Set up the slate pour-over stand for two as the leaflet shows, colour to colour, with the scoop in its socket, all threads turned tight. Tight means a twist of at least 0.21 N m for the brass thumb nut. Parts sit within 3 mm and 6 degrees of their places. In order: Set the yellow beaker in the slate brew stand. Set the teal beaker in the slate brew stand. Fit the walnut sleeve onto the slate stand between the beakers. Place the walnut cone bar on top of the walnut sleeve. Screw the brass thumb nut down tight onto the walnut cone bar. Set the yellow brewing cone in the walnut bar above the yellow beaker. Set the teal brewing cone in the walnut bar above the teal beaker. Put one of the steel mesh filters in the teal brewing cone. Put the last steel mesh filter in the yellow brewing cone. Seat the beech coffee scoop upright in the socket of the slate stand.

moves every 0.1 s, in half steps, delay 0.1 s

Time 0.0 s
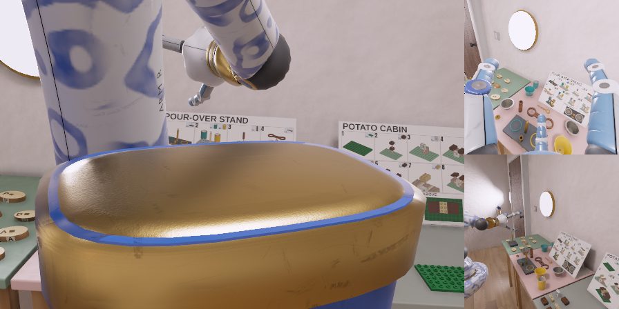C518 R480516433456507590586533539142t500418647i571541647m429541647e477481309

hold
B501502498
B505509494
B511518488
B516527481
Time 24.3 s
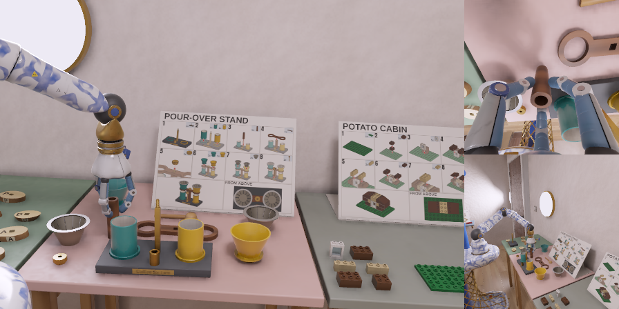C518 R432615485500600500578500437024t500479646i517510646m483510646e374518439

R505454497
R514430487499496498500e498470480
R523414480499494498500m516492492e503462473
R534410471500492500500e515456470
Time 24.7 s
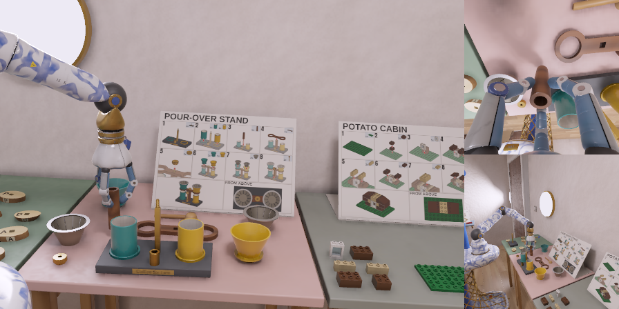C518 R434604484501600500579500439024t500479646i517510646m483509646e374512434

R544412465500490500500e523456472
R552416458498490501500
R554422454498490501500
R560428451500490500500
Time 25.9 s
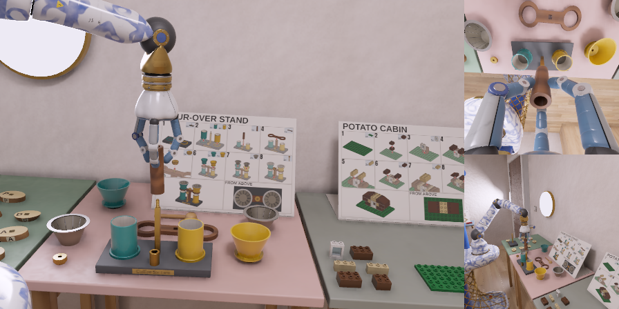C518 R463572459500600501587500452024t500479646i517510646m483510646e391496423

hold
hold
R500504500
R500510500499500503500
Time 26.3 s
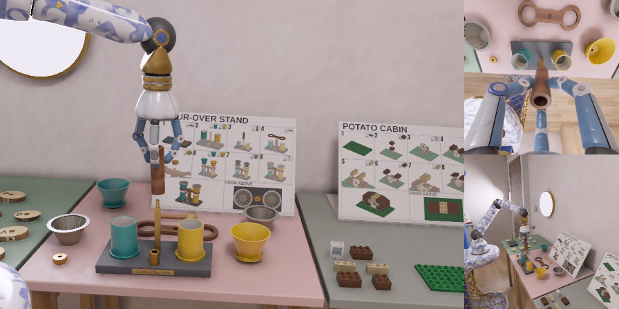C518 R463573459500600500587500452024t500479646i517510646m483510646e391496423

R502512499
R502510499499500503500
R500510500
R500512500501500502500
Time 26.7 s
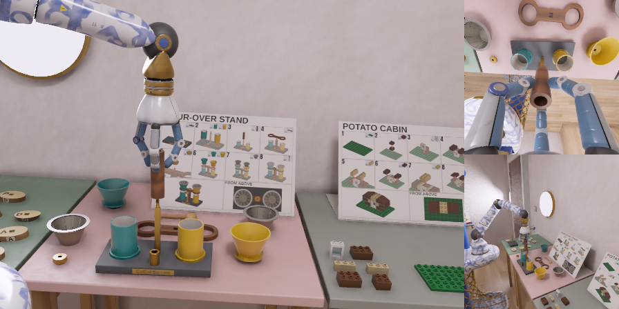C518 R463575459498600500587502452024t500479646i517510646m483510646e393497425

R500512500
R500510500
R500510500
R499510498
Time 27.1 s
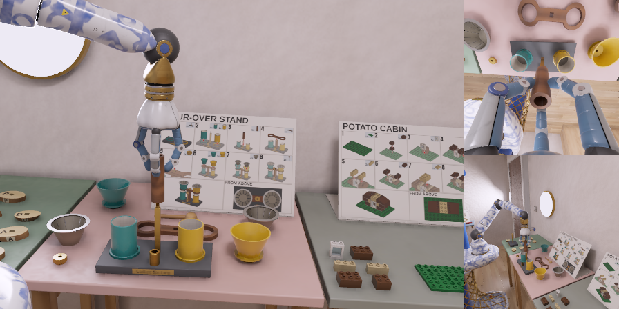C518 R464578459498600500587502452024t500479646i517510646m483510646e393497425

R499510498i486490493m516493492
R500510500
R501512502
R500512500
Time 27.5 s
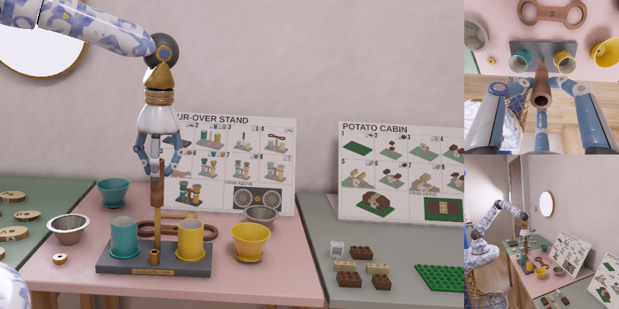C518 R463581459498600500587502452024t500480646i518510646m483510646e393498426

R500510500
R500508500
R500506500
hold
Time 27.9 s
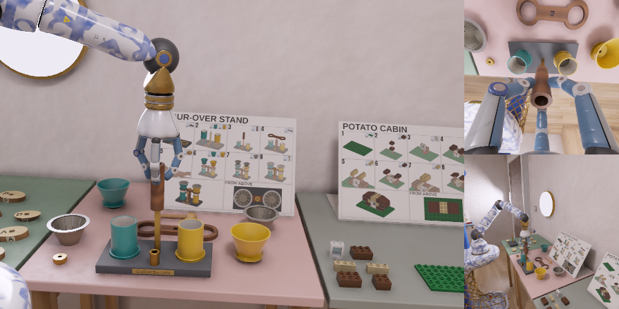C518 R463582459498600500587502452024t500480646i518510646m483510646e393498427

hold
R500502500
R500518500
R502538499i484491492m515491492
R500550500
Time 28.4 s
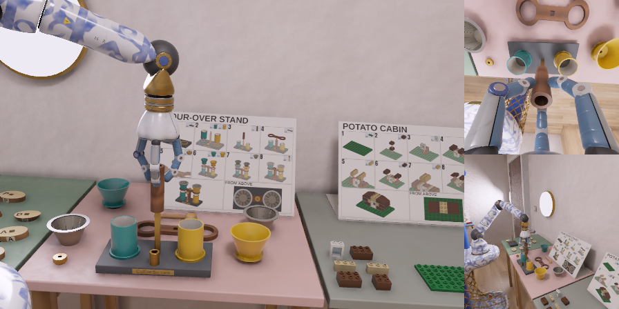C518 R463585459498600500587502452024t500480646i518510646m483510646e394499428

R500554500
R499556498e504522523
R499558498e504524523
R499558498
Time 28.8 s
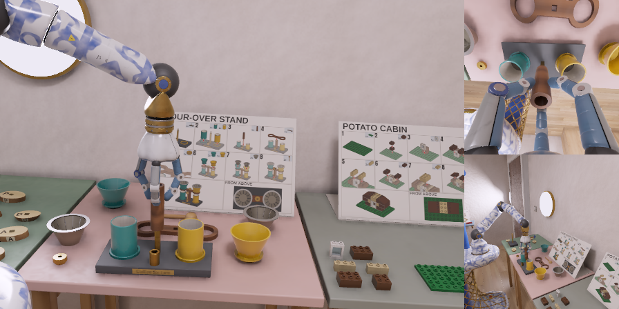C518 R464597459498600500587502452024t500480646i517510646m483510646e395504433

R499556498
R500548500
R500536500t500509496i489493494m512494494
R499520498t500503499i496498499m504498499
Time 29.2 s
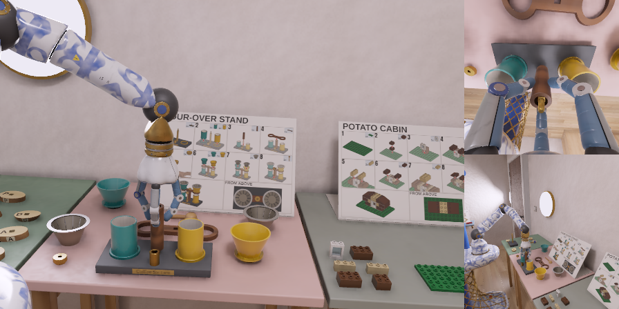C518 R463609459498600500587502452024t500480646i517510646m483510646e397508436

Rt500499500i501500500m499500500
R500500500t500499500i501501500m499501500
Rt500498500i501501500m499501500
Rt500498500i502501500m498501500
Rt500495500i504502500m495502500
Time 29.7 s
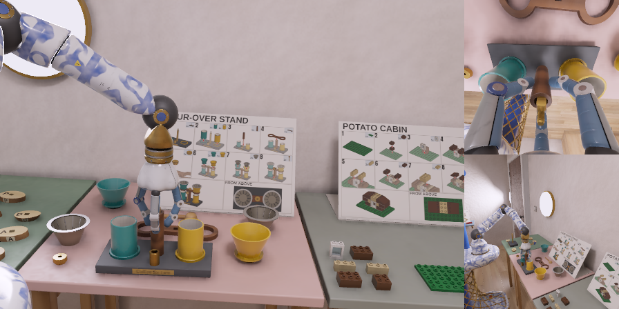C518 R463610458498600500587502452029t500477646i520512647m481511646e397508436

Rt500496500i504502500m496502500
Rm497502500
hold
Rm499501500
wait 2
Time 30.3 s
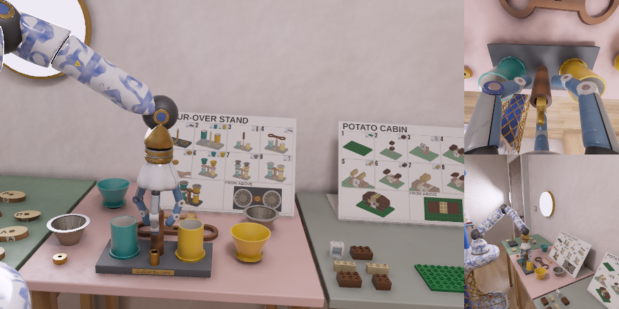C518 R463610458498600500587502452038t500473646i523514647m476514647e397508436

R500478500
R500454500
R500428500
R501412506t500497500i503502500m497501500e486472476
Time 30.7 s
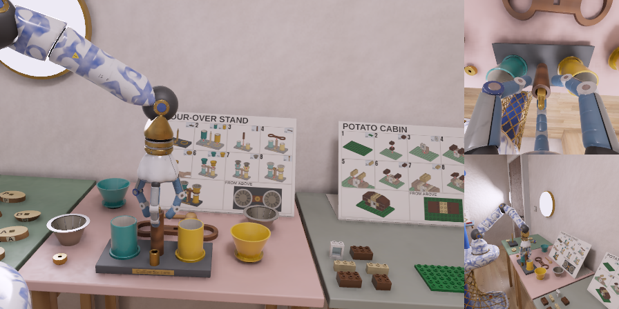C518 R463601459498600501587502452038t500473646i524514647m476514647e396504433

R503410526498502501500t500491500i508504500m493504500e492486486
R509422551t500487500i512507500m489506500e503502501
R515464573500504500500e516526523
R517506589500506500500
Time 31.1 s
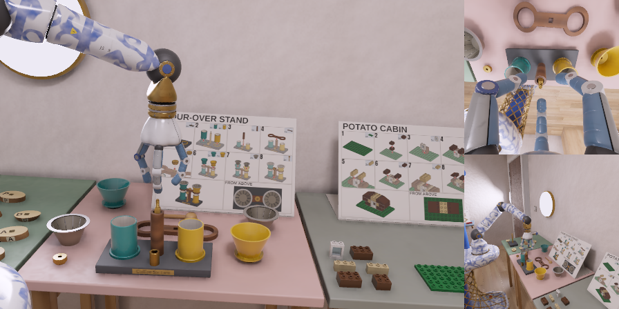C518 R465586468498600500587502450061t500461646i534519647m467519647e396504433

R516542590i502501500
R515564581499504498500m499501500
R514578571501506497500
R510586561
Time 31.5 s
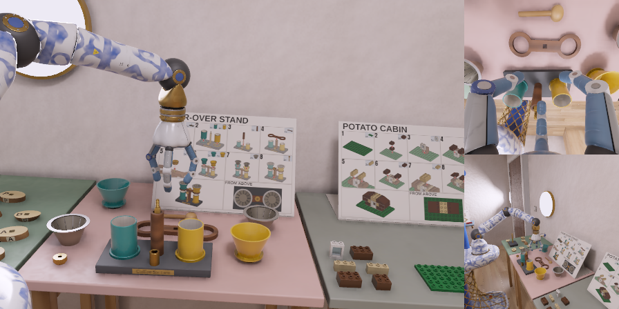C518 R469600487499600499584500447065t500459646i536520647m465520647e403518443

R510590552503504498500
R509588543e521564527
R505574529e514552520
R502556515503502501500e507536512
